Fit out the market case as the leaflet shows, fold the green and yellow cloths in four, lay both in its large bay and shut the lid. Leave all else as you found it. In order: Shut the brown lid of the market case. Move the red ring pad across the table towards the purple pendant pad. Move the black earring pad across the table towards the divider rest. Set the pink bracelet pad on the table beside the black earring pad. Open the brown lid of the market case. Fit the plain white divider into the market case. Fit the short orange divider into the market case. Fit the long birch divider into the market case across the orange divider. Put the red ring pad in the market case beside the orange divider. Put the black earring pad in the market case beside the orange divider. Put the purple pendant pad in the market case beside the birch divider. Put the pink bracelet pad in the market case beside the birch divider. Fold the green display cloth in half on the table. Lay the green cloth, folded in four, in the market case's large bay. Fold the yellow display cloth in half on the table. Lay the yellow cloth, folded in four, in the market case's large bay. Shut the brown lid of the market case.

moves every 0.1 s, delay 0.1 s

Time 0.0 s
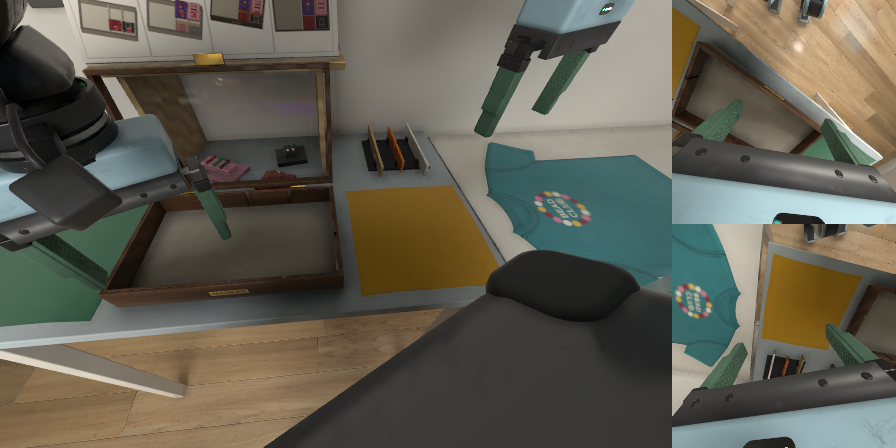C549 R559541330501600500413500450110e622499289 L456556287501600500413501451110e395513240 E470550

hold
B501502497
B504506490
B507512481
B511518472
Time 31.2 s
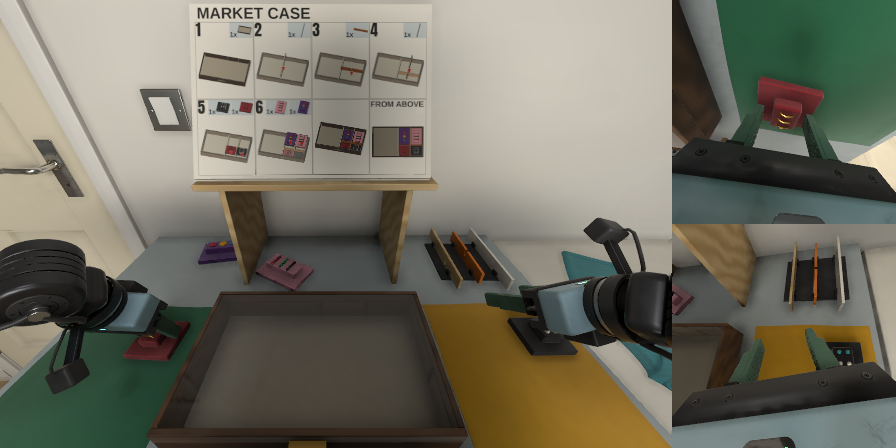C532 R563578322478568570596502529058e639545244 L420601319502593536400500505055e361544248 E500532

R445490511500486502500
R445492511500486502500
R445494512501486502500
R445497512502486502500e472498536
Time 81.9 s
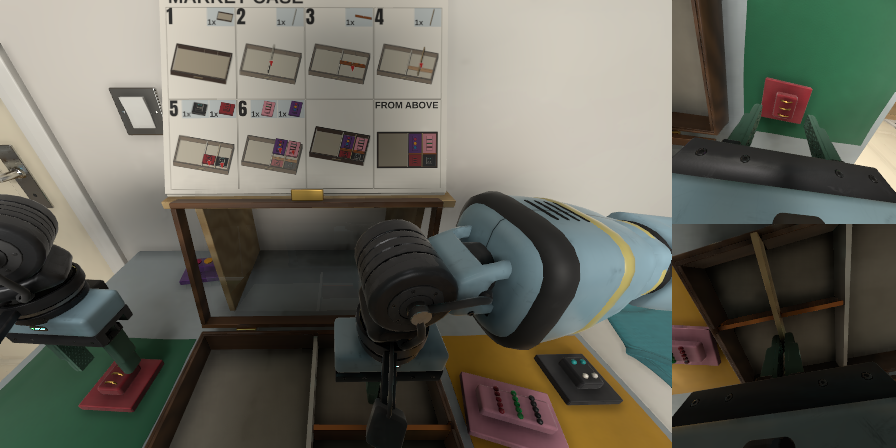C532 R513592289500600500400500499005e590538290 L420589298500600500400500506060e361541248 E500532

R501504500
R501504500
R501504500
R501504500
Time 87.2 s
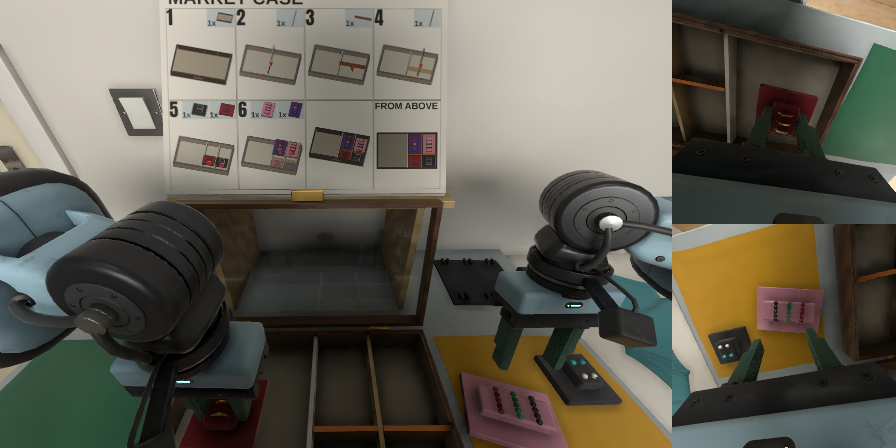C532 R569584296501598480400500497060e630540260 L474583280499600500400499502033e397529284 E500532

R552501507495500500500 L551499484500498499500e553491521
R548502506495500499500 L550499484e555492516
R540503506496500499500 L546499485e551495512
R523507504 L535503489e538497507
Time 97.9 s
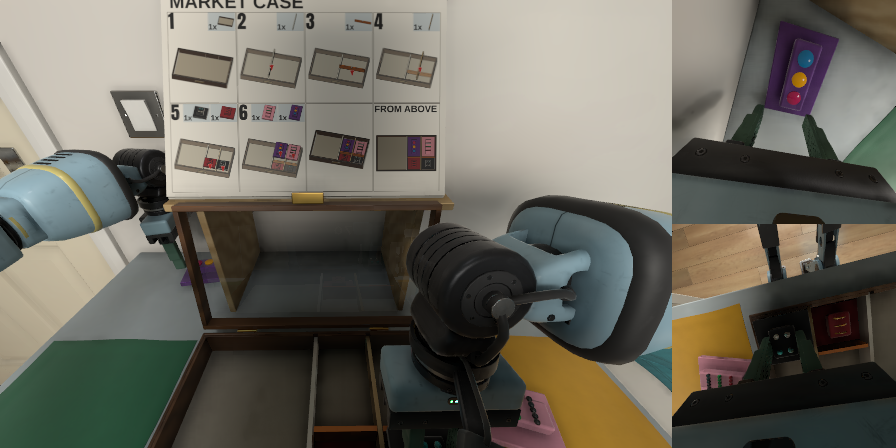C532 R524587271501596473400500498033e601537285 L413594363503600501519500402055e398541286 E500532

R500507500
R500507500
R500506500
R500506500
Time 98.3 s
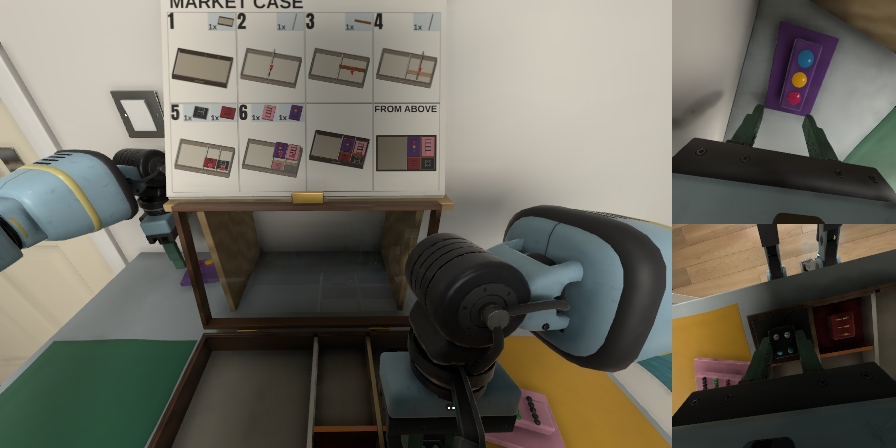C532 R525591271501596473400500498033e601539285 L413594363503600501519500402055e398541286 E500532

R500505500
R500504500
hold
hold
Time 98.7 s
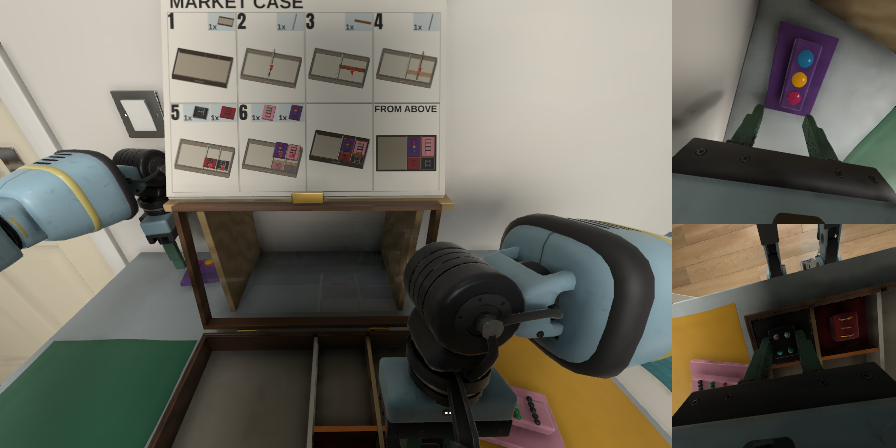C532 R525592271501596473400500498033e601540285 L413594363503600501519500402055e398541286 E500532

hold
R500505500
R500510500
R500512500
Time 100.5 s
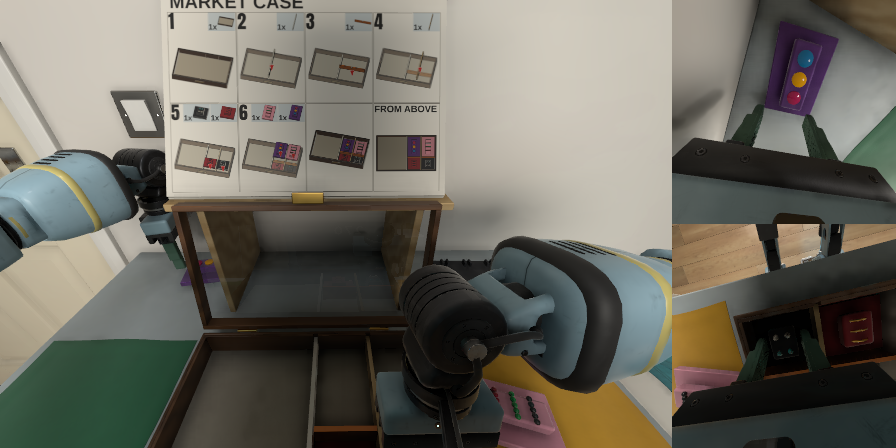C532 R525599271501596472400500498045e601543285 L413594363503600501519500402055e398541286 E500532

L509500499
L514501498500501501500
L517504498500502502500
L511511499
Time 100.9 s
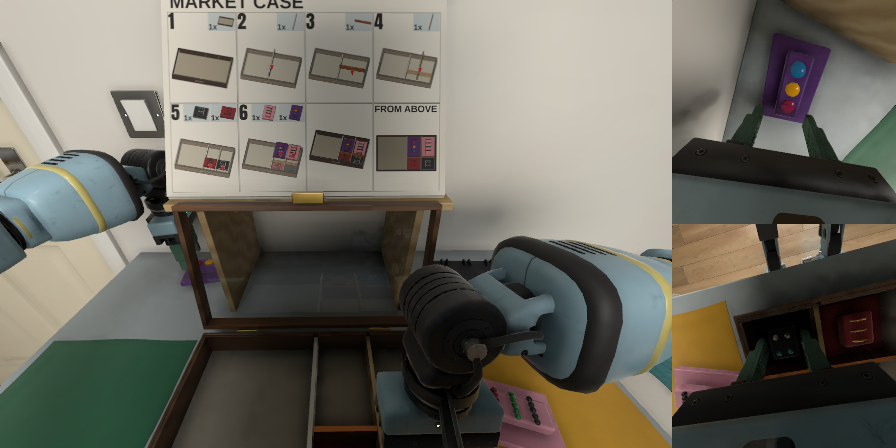C532 R525599271501596472400500498045e601543285 L418595362502600501517500401055e399541287 E500532

L504518499
L500517499
L499511500
L500504500
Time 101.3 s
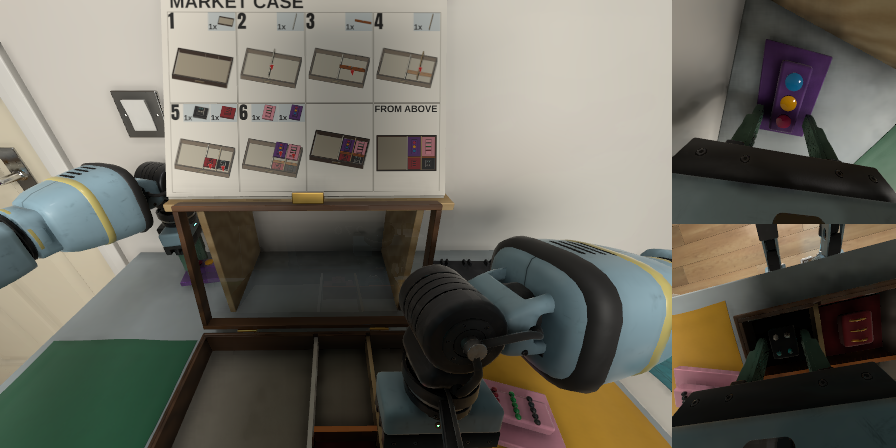C532 R525599271501596472400500498045e601543285 L419601362502600501517500401055e399544287 E500532

hold
L500500500500500500465
hold
hold
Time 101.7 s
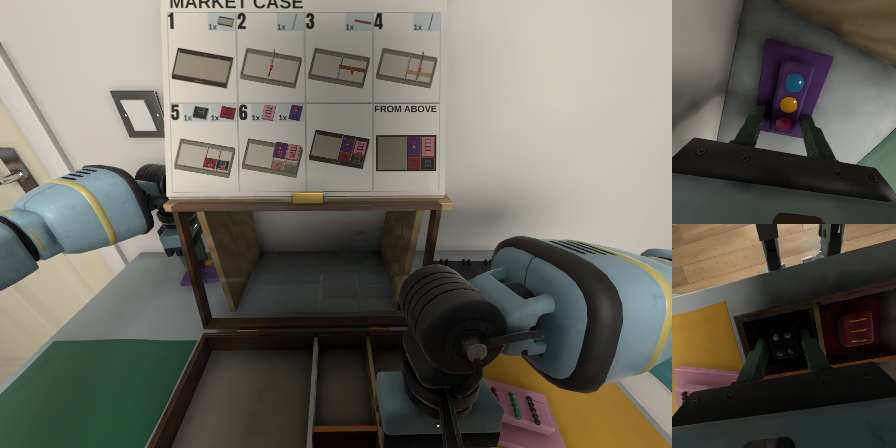C532 R525599271501596472400500498045e601543285 L419601362502600501517500401036e399544287 E500532

hold
hold
hold
R500494500 L499494500
R500486500 L495486499
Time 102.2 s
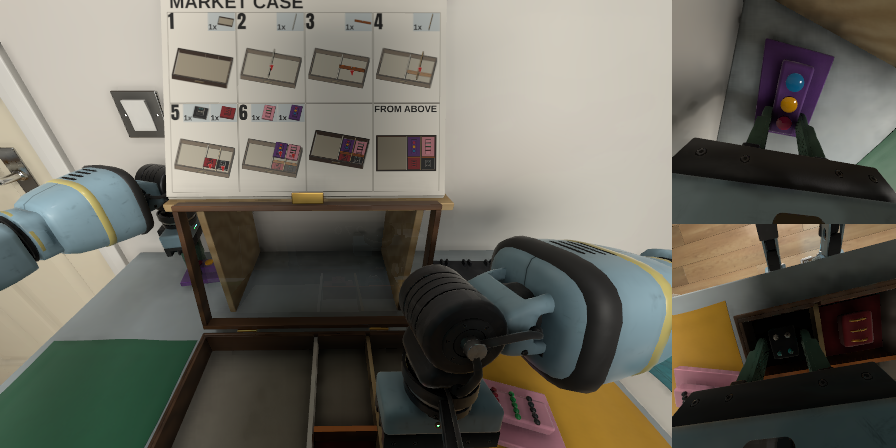C532 R525598271501596472400500498045e601543285 L419601362502600501517500401033e399543287 E500532

R501476500501502500500 L483479497
R503469501501505499515 L472476492
R509475504501513498500 L469478479499504500500
R514485507502523497500e520486487 L473482467500508500500
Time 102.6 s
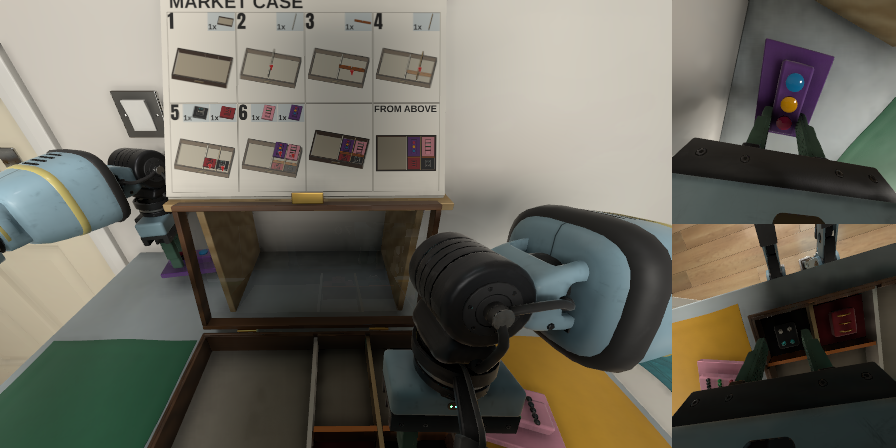C532 R527587272499596474400502508060e604537283 L409591357501600500514500401033e391539282 E500532

R517494508503527496500e521488484 L483488457500511500500e456493465
R518499509503528496500 L491492450499513500500e458495461
R519501510503529496500 L494494447499514500500e463499460
R519500510503530496500 L495495445499514499500e467500459
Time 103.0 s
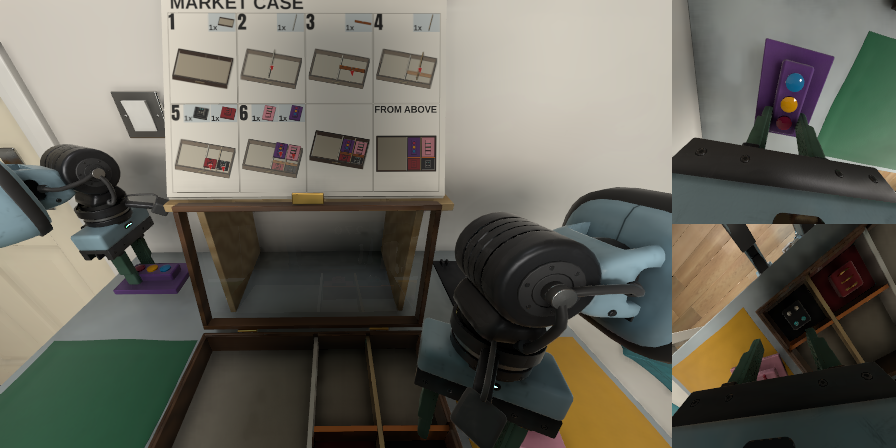C532 R534586276495598479413506550060e614533276 L403587337501600501496501400033e372537265 E500532

R519500509503530496500 L495494445499515499500
R520500510503530496500 L495494445499515500500
R520501510503529496500 L496494445499515500500
R520501510503529495500e515495484 L499495445499515500500
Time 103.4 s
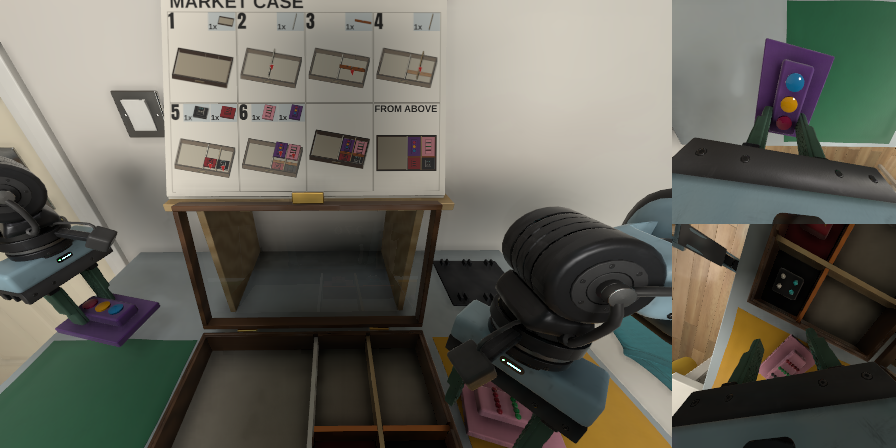C532 R543586280493599487445507583060e622533268 L401584312501600500473501404033e360539246 E500532

R519500509503530495500 L507495447499516500500
R520500510504530496500 L516495449499516500500
R521500510504530496500 L527497455499516500500
R521501510503529496500 L537498460499516500500
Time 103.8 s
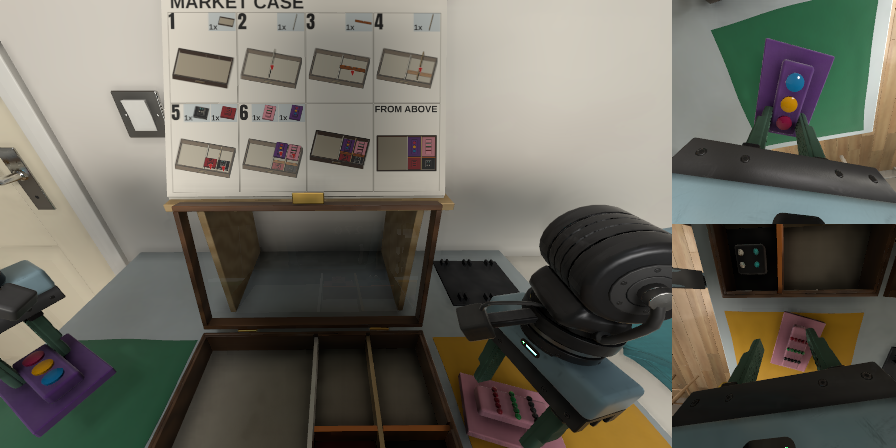C532 R552586285495600495489504599060e628532262 L407582290501600500451501413033e356541233 E500532

R519502509503528496500 L543499466499516500500
R517503508503525496500e506498491 L546500470499515500500e507490519
R511507505502516497500 L549501473499515499500e511486528
R504510502500506499500 L551500477499516499500e517483538
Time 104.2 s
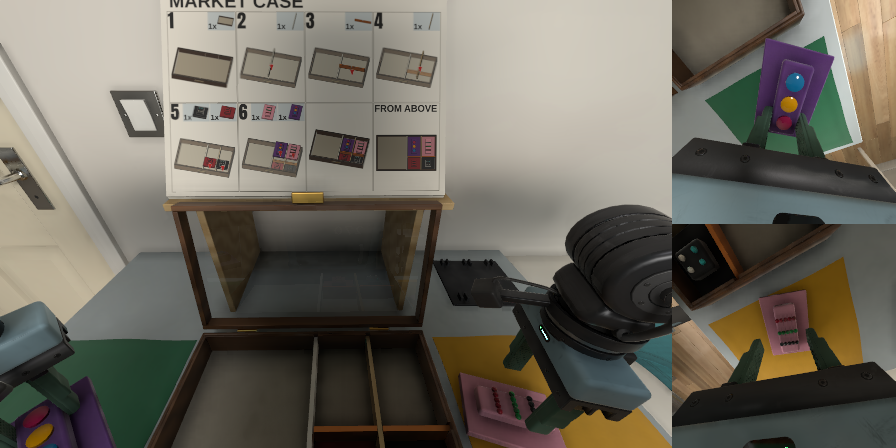C532 R559588288500600500525500597060e630532258 L427582276500600500432500427033e358537241 E500532

R501508500 L553500487499516500500
R500503500500500500500 L554500496500516500500
L554501506500517499500
L553501517499516499500e546490552
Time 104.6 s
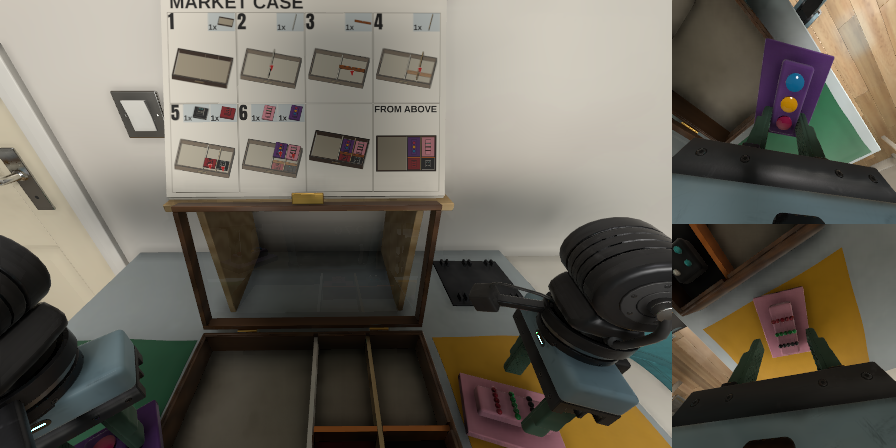C532 R559590288500600500526500597060e630533258 L449582273500600499416499446033e373530264 E500532

L551501525499515499500e548491545
L550501528500515499500e546495538
L548501529500515499500e548499533
L548501529500515499500e548499528
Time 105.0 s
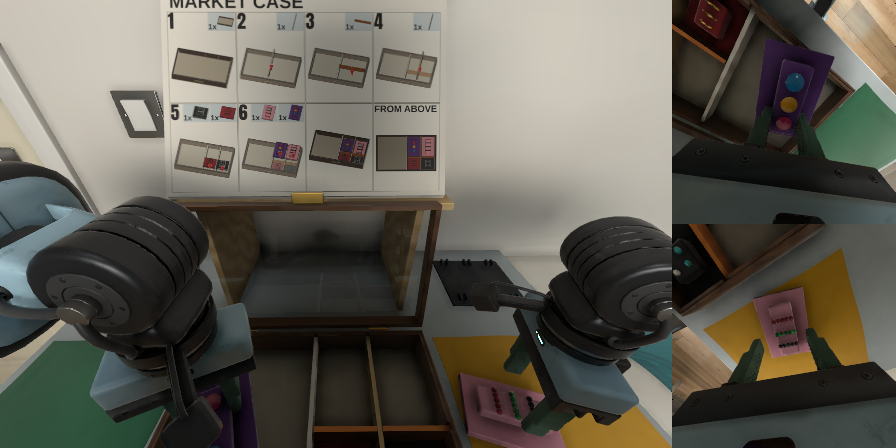C532 R559590288500600500526500597060e630533258 L471582285500600498406499467033e394528281 E500532

L548501529501515500500
L549501529501514500500
L548501528500514499500
L544501527500514499500
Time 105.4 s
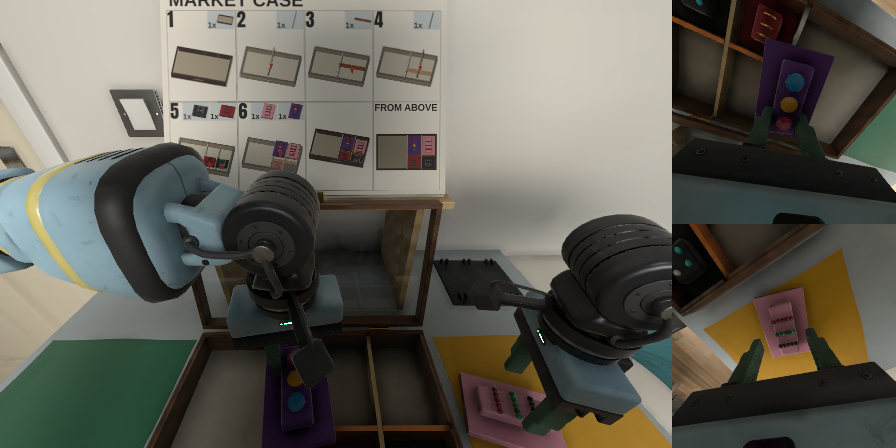C532 R559589288500600500526500597060e630533258 L492582297500600498401499488033e415528291 E500532

L534504521500510499500
L522507513500506500500
R500500500 L511510507501504500500
L504511502
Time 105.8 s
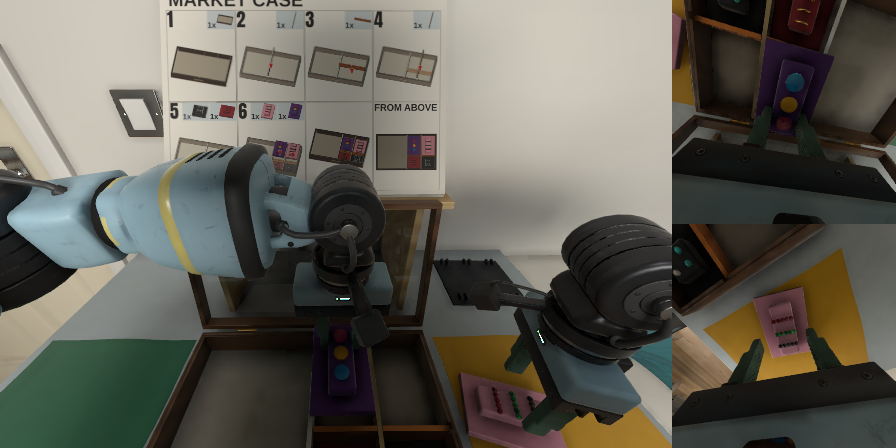C532 R559589288500600500526500597060e630533258 L503585303499600498400499499033e426531293 E500532

L501507500
L500502500
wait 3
L500502499499499499500
L501503499
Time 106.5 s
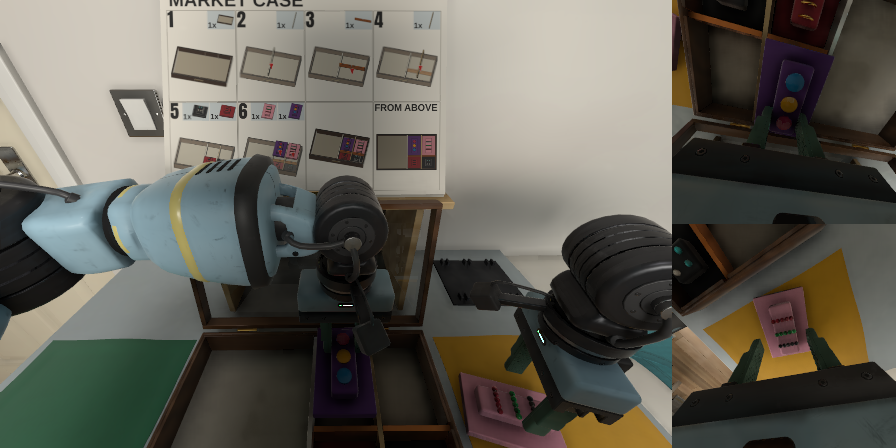C532 R559589288500600500526500597060e630533258 L503587303500600498400500499033e426532294 E500532

L501504500
L501506500e500500500
L500507500e500501500
L500506500e498502500
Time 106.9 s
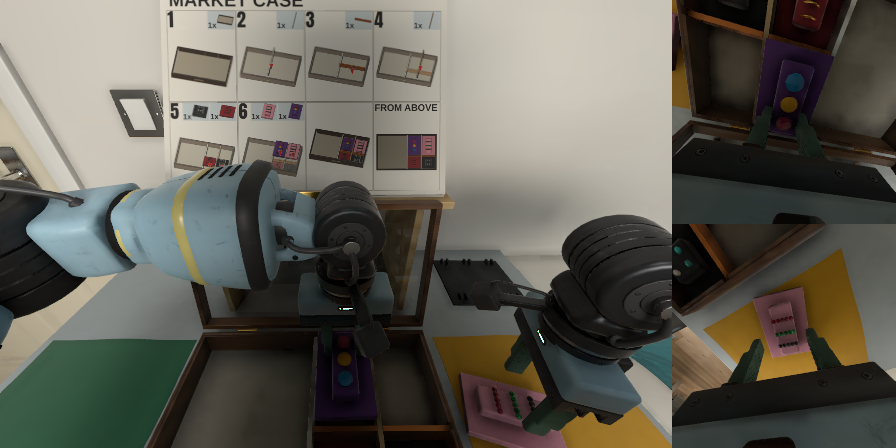C532 R559589288500600500526500597060e630533258 L503590303501600498400501499033e426533294 E500532

L500507500e498502500
L500507500
L500505500
L500503500
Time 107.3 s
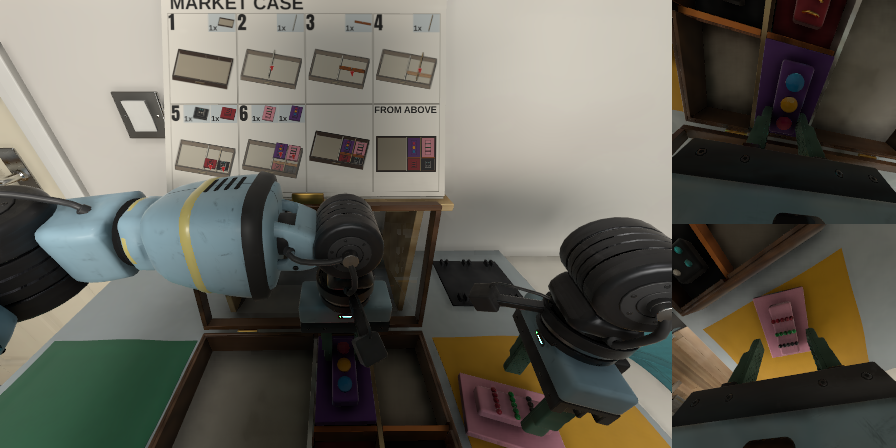C532 R559590288500600500526500597060e630533258 L503593303501600498400501499033e426535294 E500532

hold
L500501500
hold
hold
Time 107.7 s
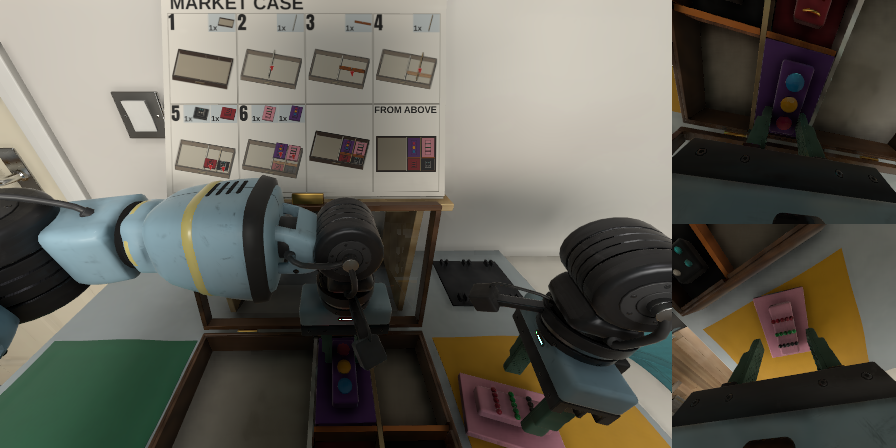C532 R559590288500600500526500597060e630533258 L503594303501600498400501499033e426535294 E500532

L500504500
L500509500
L500513500
L500513500
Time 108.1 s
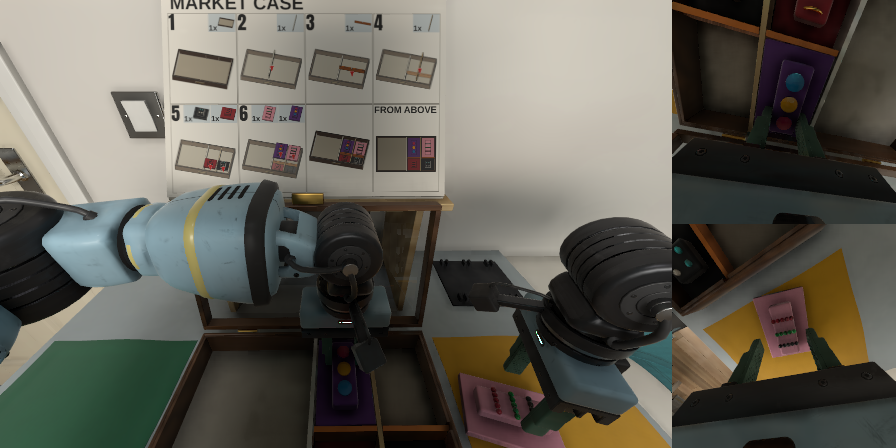C532 R559590288500600500526500597060e630533258 L503596303501600498400501499033e426537294 E500532

L500510500
L500507500
hold
hold
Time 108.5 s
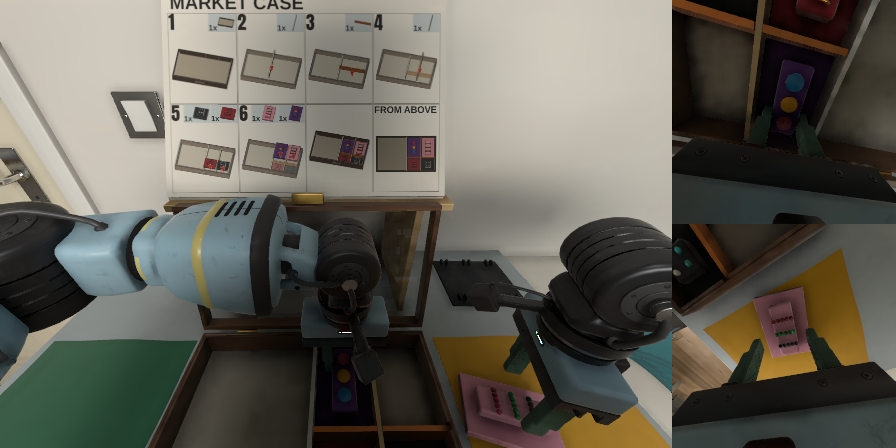C532 R559590288500600500526500597060e630533258 L503600303501600498400501499033e426539295 E500532

L500502500499500500512
hold
hold
hold
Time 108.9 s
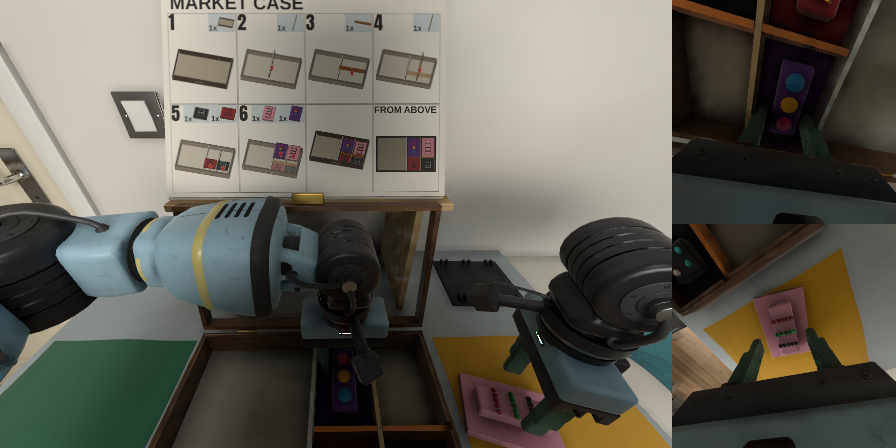C532 R559590288500600500526500597060e630533258 L503601303501600497400501499045e426539295 E500532

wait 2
R500505500
R501511500
R501518500
R501522500500501500500
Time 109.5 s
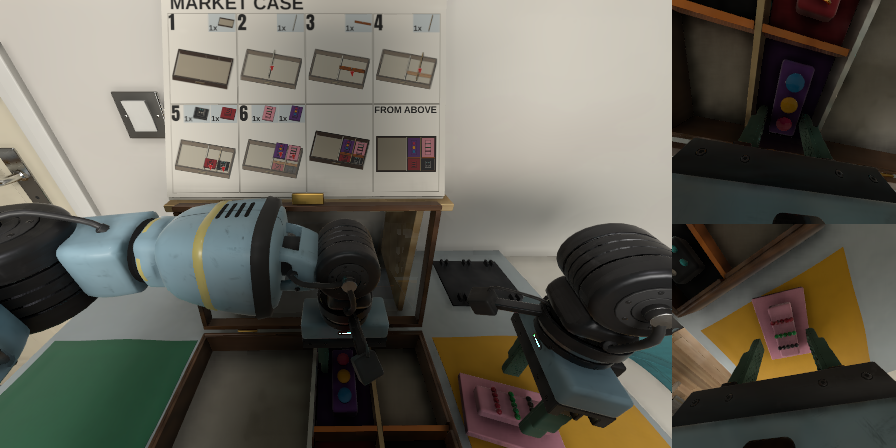C532 R559593288500600500526500597060e631535258 L503601303501600497400501499045e426539295 E500532

R501519501
R501513501
R501506500
hold
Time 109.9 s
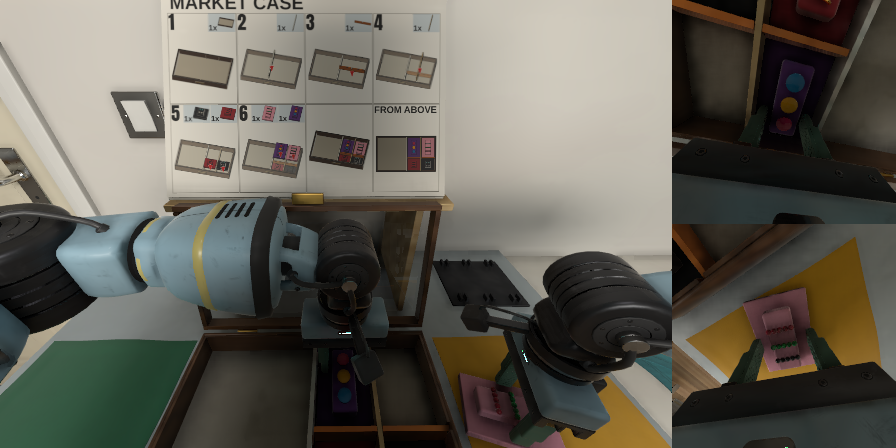C532 R560601288500600500526500596060e631538258 L503601303501600497400501499045e426539295 E500532

R500500500
R500500500500500499460
hold
R500500500500500500500
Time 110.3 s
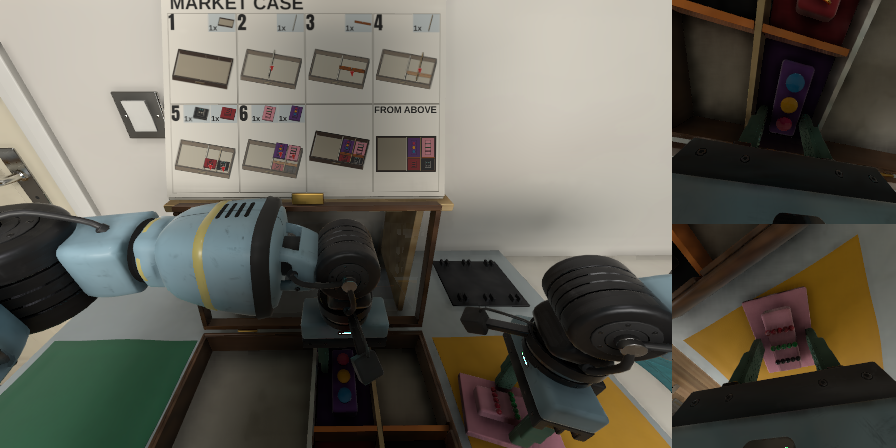C532 R560601288501600500526500596044e631538259 L503601303501600497400501499045e426539295 E500532

hold
hold
hold
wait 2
R500494500 L500493500
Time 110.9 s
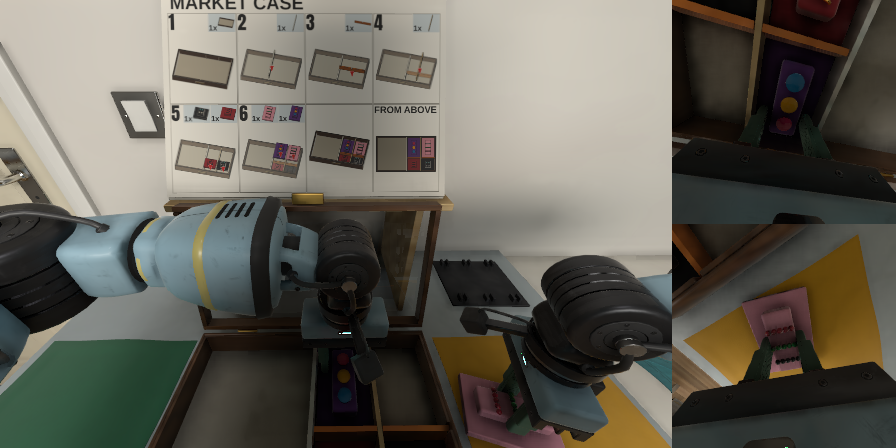C532 R560601288500600500526500596033e631538259 L503601303501600497400501499045e426539295 E500532

R500487500 L500485499
R500476501500499500500 L498475499500498500500
R502467503500497500500 L494468498500494500491
R509467513500489500500 L483474496501484500500
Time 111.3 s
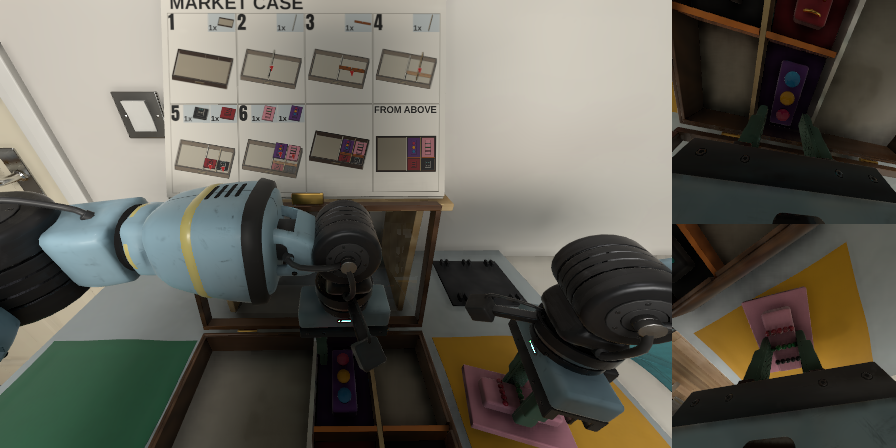C532 R560591289500600500524500597033e631534258 L502590303501600497400501494039e424534294 E500532

R515474523500481500500e502491495 L473486493501475500500
R516484525500475500500e500494498 L468494493500471500500e469491490
R511491521500471500500 L467497492500469501500e467491489
R499495508500470499500 L467499492500468501500e467494488
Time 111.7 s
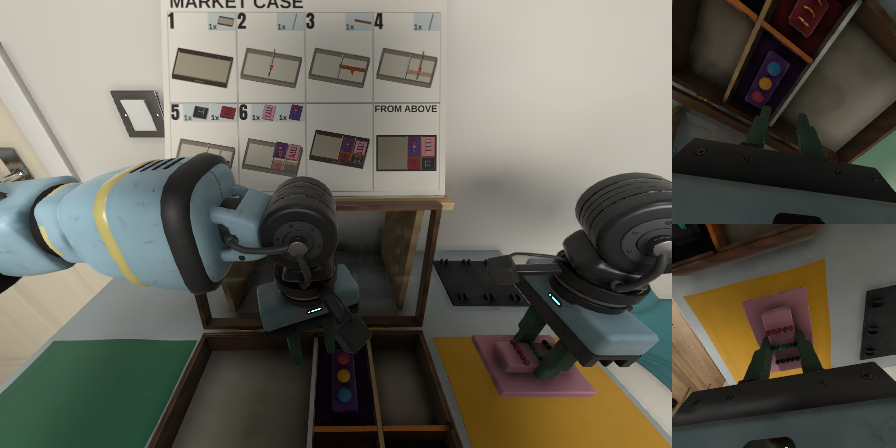C532 R566582298500600500488500599033e631532256 L489586299501600499411501454036e411529290 E500532

R485497495501470499500 L467499492500469501500
R473499484501470500500 L466500491500469501500
R467500477500471500500 L466500491500468500500
R465500475500471500500 L467499492500468500500
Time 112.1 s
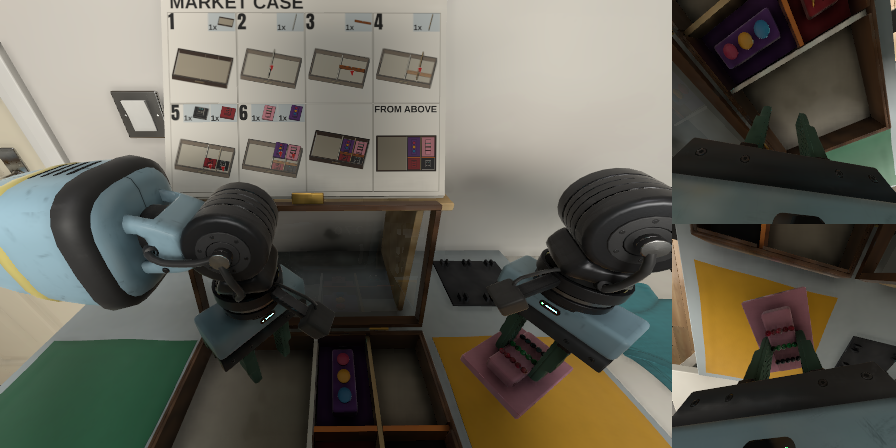C532 R556582293501600501445500584033e627531262 L474586296501600500444500417036e396528283 E500532

R465500477500470500500e481493520 L467499492500469501500e471497481
R466501483499470500500e477492522 L468499492500470501500e471495479
R466501492499471500500 L470499492500471501500
R467501505500471500500 L477499494500478501500
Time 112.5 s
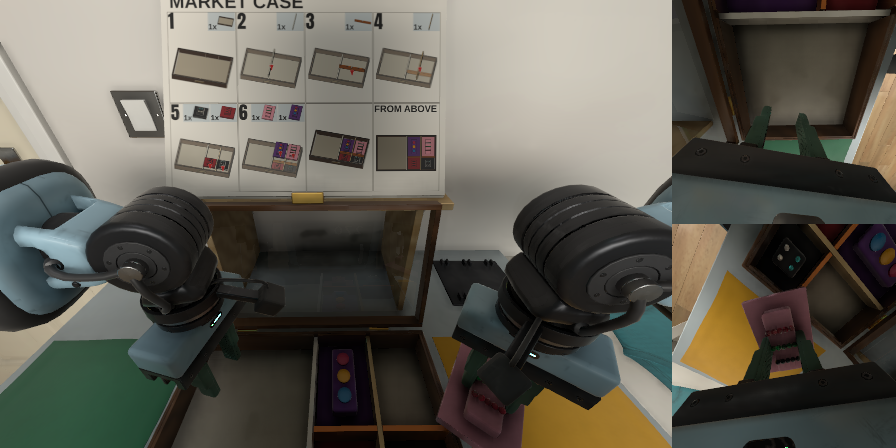C532 R541582286501600500414500551033e617528272 L460585293500600500487500401036e384527274 E500532

R468501516500471501500 L485500497500486501500
R470502523500471501500 L493500499500493500500
R473503526500473500500e471502519
R480506520500481500500e479502513
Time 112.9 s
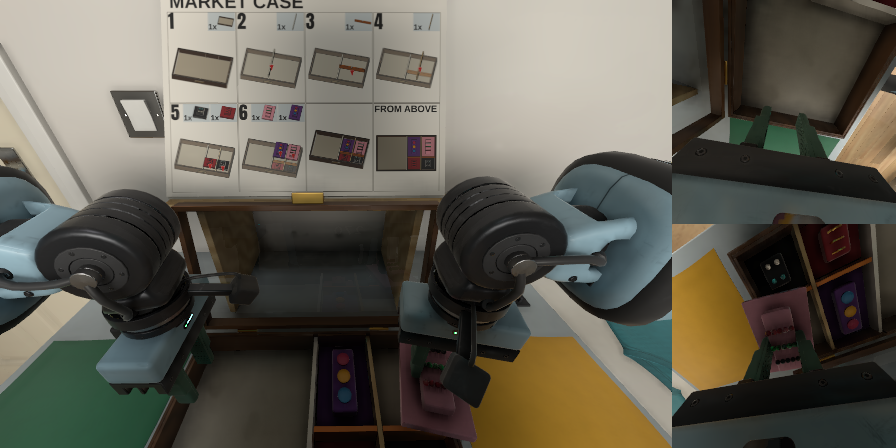C532 R527583294500600499400500509033e603529282 L455585292500600500501500400036e380528271 E500532

R488509512501489500500
R496510505501495500500
R499509501
R500506500
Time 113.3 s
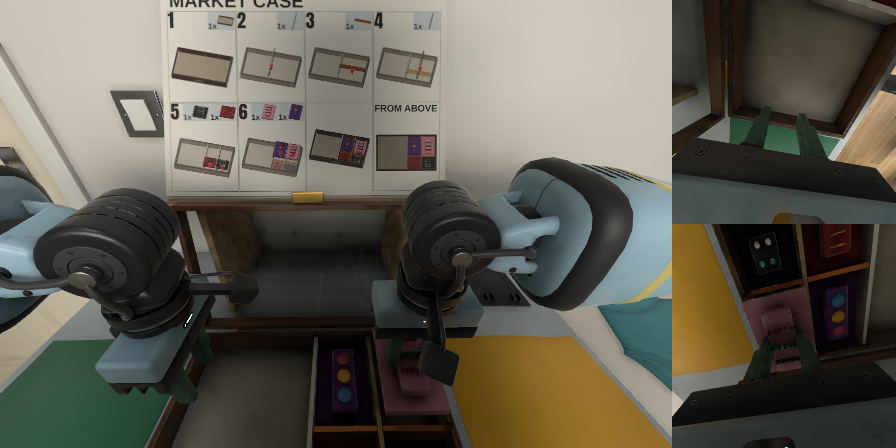C532 R524587298500600500400500498033e600531285 L455585292500600500500500400036e380527271 E500532

hold
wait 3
R500501500
R500503499
R500505499
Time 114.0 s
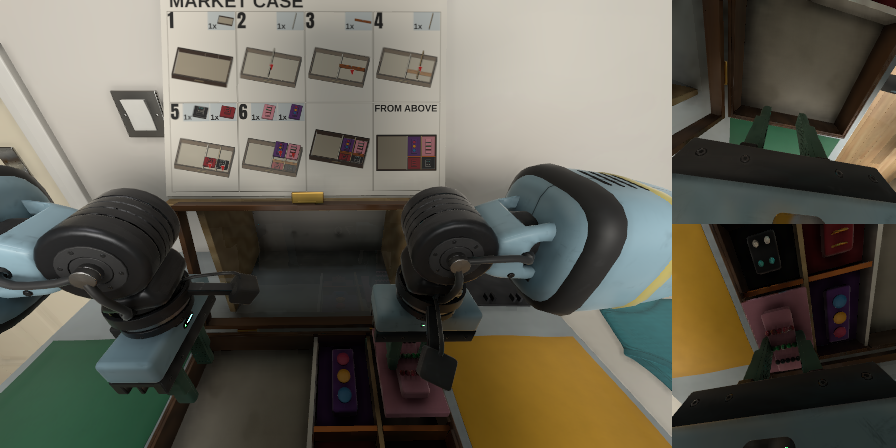C532 R524587298500600500400500499033e600532285 L455585292500600500500500400036e380527271 E500532

R500507500
R500507500
R500507500
R500506500
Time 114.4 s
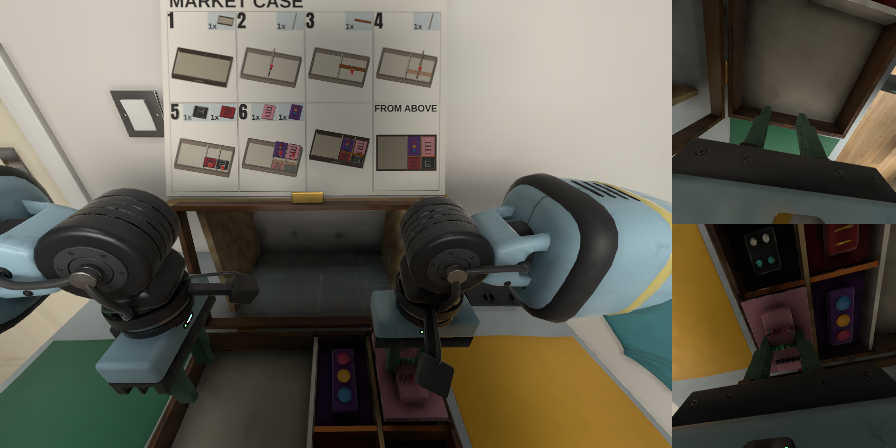C532 R524590297500600500400500499033e600534285 L455585292500600500500500400036e380527271 E500532

R500506500
R500505500
R500504500
hold
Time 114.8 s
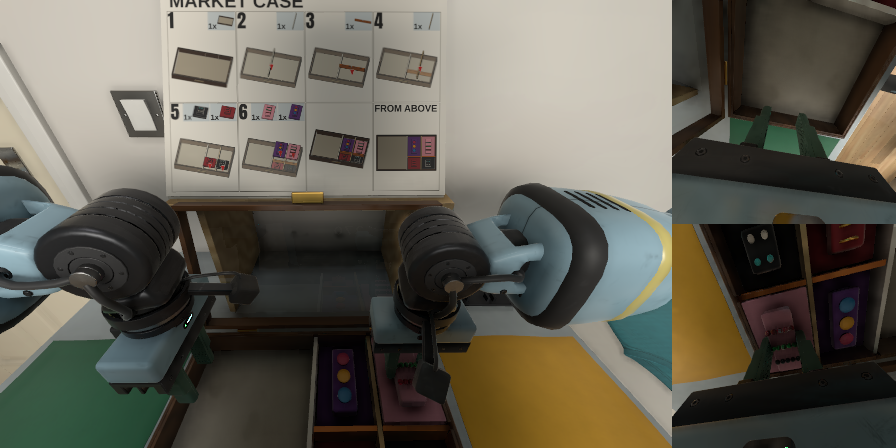C532 R524593297500600500400500499033e600535285 L455585292500600500500500400036e380527271 E500532

hold
hold
R500505500
R500510500
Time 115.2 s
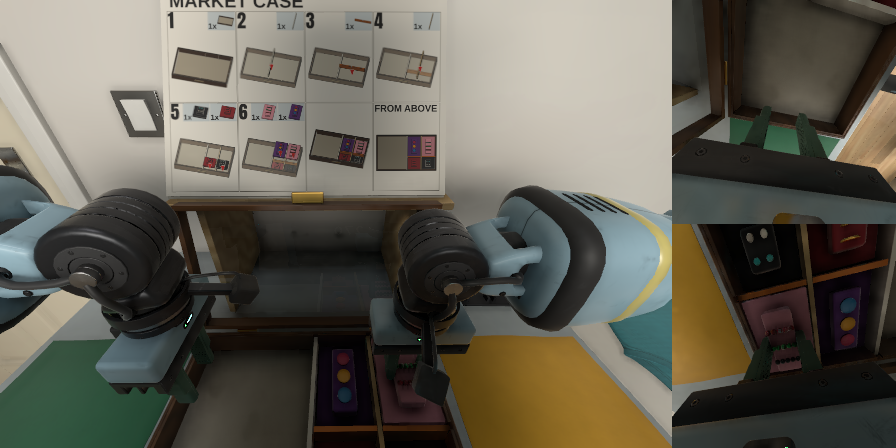C532 R524594297500600500400500499033e600535285 L455585292500600500500500400036e381527271 E500532

R500512500
R500512500
R500510500
R500507500
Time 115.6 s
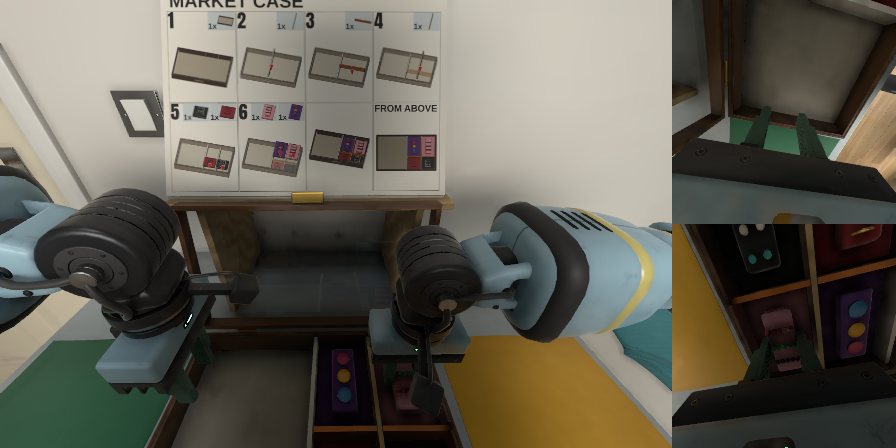C532 R524599297500600500400500499033e600538286 L455585292500600500500500400036e380527271 E500532

R500504500
R500504500
hold
hold
R500504500499500500512
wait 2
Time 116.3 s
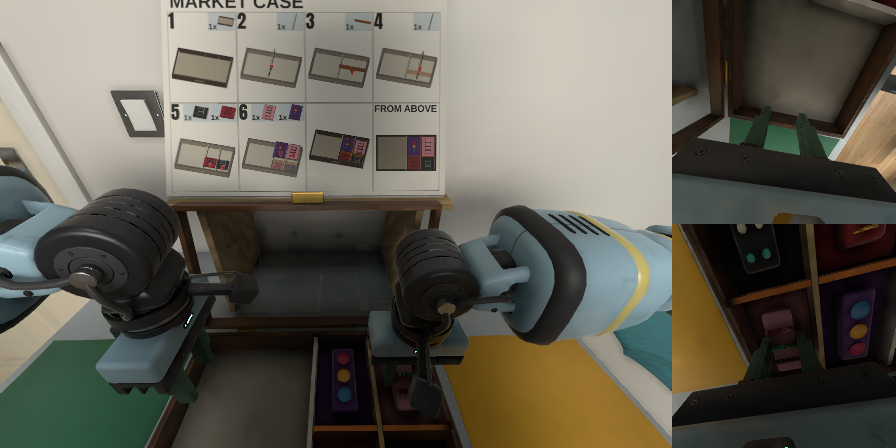C532 R524600297500600500400500499043e600539286 L455585292500600500500500400036e380528271 E500532

hold
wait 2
E500508
E500530
E500557
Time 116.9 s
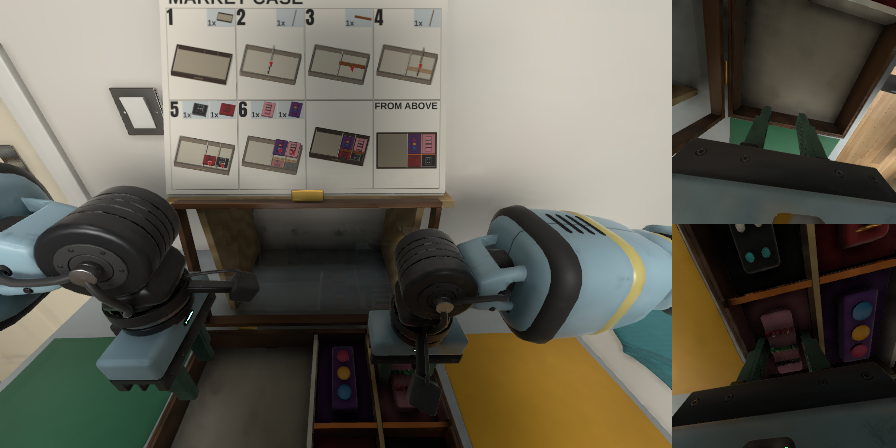C534 R524599298500600500400500499045e600538286 L455584292500600500500500400036e380527272 E500534

E500573
E500566
E500542
hold
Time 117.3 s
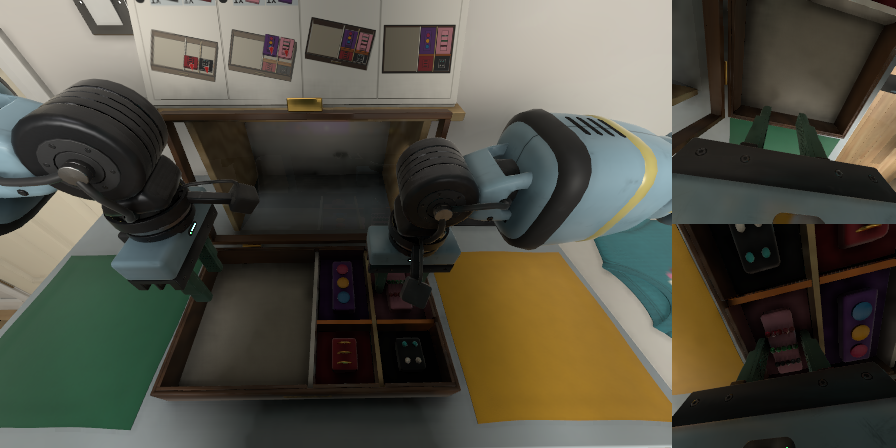C550 R524594301500600500400500499045e600532289 L455578295500600500500500400036e380521275 E500550

hold
hold
hold
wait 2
R500494500e501493499 L503500500
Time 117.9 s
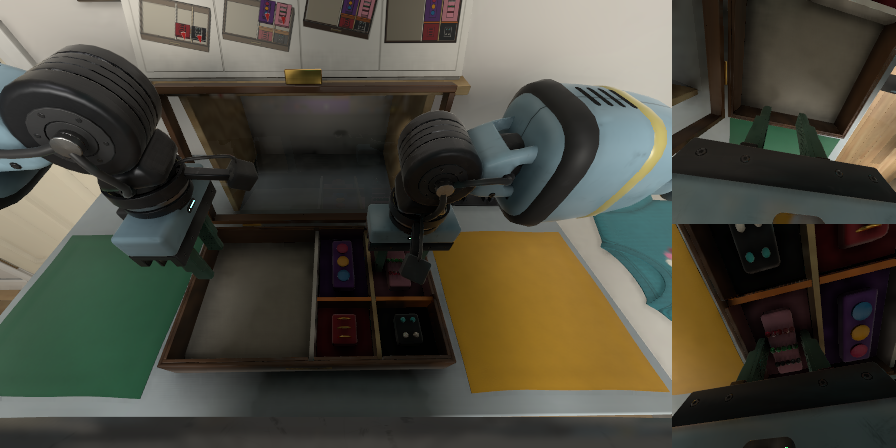C551 R524593301500600500400500499045e600532289 L455578295500600500500500400036e380521275 E500552

R500485500 L505501500
R500474500500502500500 L504500500
R499468499500507500491
R497474498500516500500 L500500500
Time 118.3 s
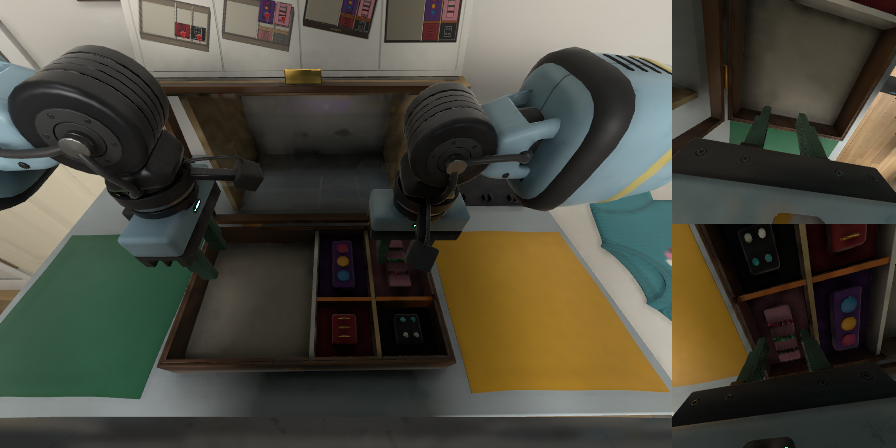C551 R524583301500600500400500504036e600526288 L457578295500600500500500400036e382520276 E500552

R495486497500525500500
R495494497500530500500e497491500
R495498497500532500500e497491500
R495499496500532500500e497492500
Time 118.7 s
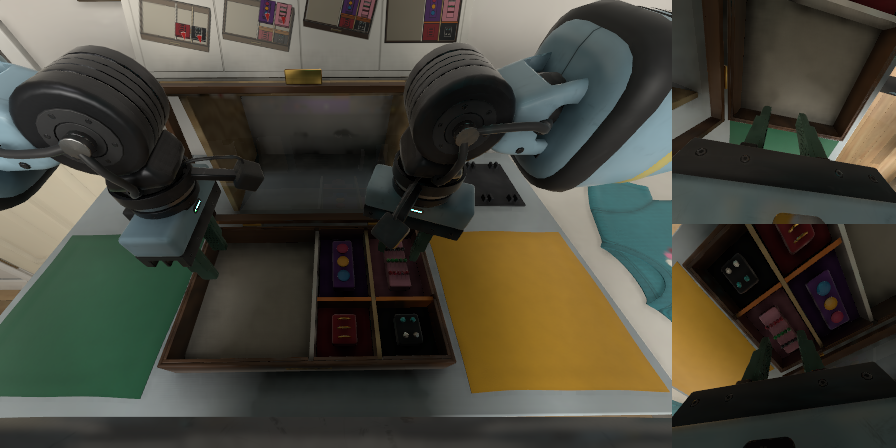C551 R522579300500600500411500545036e598522289 L457578295500600500500500400036e382520276 E500552

R495499496500532500500
R495499497500532500500
R495499497500532500500
R495499496500532500500
